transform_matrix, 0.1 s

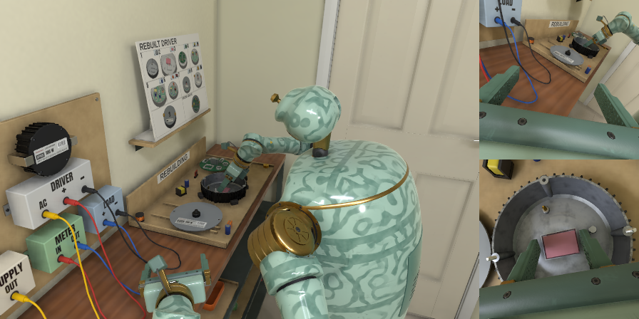R 552 -236 44, 49 11 -86, 21 -98 0, 58. L 329 300 147, 63 -75 -19, -75 -65 10, 110. Base. Camera -96 767 677, 46 -79 -40, -86 -51 3
right matrix: 0.846 0.211 0.491 0.552 0.181 -0.978 0.108 -0.236 0.502 -0.003 -0.865 0.044; gripper: 0.058
left matrix: 0.198 -0.749 0.632 0.329 -0.074 -0.655 -0.752 0.300 0.977 0.102 -0.186 0.147; gripper: 0.110
base: 0.000 0.000 0.000

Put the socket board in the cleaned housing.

right matrix: 0.846 0.210 0.490 0.567 0.181 -0.978 0.107 -0.247 0.502 -0.002 -0.865 0.069
left matrix: 0.198 -0.749 0.632 0.329 -0.075 -0.655 -0.752 0.300 0.977 0.102 -0.186 0.147
